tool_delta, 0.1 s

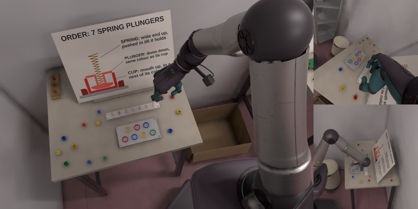R 20 749 423, 0 100 0, -91 0 -41, 17, tips 17 24 106, 17 69 108, 6 44 75, -10 40 66, -22 39 60. Base. Camera 898, -2 88 47, 100 2 0

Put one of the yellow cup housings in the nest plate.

R499500528t500500500i499499500m500500501r500499500l500500499 B500500500
